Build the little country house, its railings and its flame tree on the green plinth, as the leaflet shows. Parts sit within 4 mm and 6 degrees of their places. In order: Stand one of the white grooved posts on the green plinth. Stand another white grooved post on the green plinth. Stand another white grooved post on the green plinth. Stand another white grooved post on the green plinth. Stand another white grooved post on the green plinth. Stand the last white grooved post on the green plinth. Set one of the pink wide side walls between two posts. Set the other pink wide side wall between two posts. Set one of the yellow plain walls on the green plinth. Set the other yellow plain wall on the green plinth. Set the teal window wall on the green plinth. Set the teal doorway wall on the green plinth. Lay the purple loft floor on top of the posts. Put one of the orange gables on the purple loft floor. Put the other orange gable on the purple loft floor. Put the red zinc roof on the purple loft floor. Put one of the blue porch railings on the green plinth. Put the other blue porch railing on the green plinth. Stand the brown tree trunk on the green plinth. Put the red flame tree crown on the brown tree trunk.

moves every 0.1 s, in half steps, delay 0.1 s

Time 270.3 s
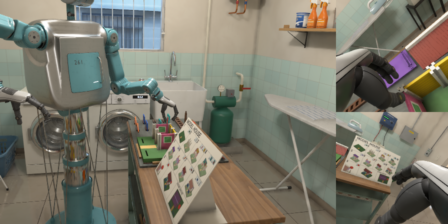C516 R381577496534592521594470482096t515488623i521606624m504606625e307487518 L503620654504600501403504474030t515476624i524431625m506430625e424582701

L468514598501504504500
L468516598501504504500e456462585
L467516597500504503500e456456582
L469520590500504503500
L475524578
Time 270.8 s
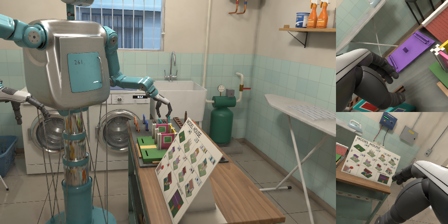C516 R381577496534592521594470482096t515488623i521606624m504606625e307487518 L495623677502600500403502478030t515476624i524431625m506430625e414574719

L484528552
L490528527501500502500
L496520511
hold
hold
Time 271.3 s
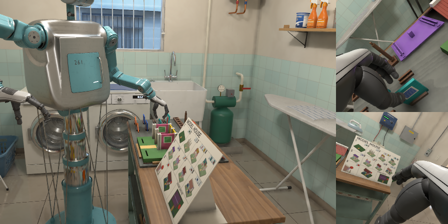C516 R381577496534592521594470482096t515488623i521606624m504606625e307487518 L491630690500600500402500479030t515476624i524431625m506430625e407569726

hold
L500512497500502500500t500495500i500505500m500505500
L500524497
L500528500t500495500i500505500m500505500
L500528500t500496500i500505500m500505500
